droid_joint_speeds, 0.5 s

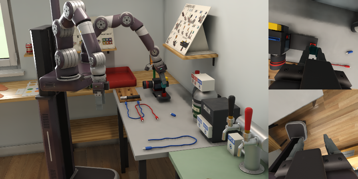R joints 38 -1 43 108 0 29 -45, 292 -368 228, 0 1 -100, 12 -99 -1, 71. L joints 13 33 37 77 -6 17 13, 528 302 145, 25 9 -96, 36 -93 1, 28. Torso joints 736. Base. Camera 747 -1725 766, -20 93 -31, 98 19 -4

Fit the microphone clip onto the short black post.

[0.00, 0.00, 0.00, 0.00, 0.00, 0.00, 0.00, 0.24, 0.00, 0.00, 0.00, 0.00, -0.01, 0.00, 0.01, 0.58, 0.000, 0.000, 0.000, 0.000]
